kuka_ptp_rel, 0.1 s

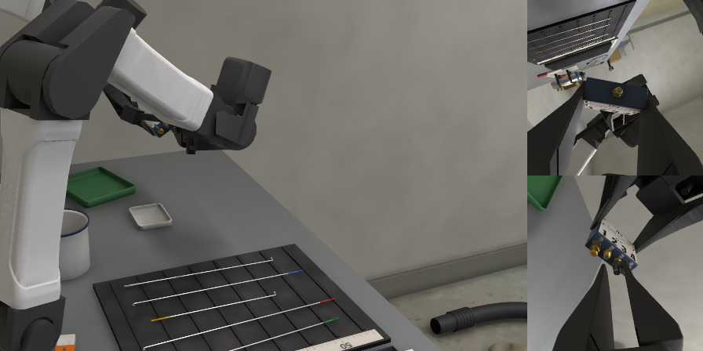R joints 29 14 113 -10 38 72, 368 50 179, 10 96 -27, 9 27 96, 17. L joints 15 -18 129 19 44 -66, 369 117 163, 32 -84 -44, 85 6 52, 54. Camera 40 -922 536, 41 82 -40, 90 -43 5

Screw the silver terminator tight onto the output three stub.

R: PTP_REL {A1 0.32, A2 -0.67, A3 -1.33, A4 1.90, A5 0.41, A6 -11.28}
L: GRIP(44.4)
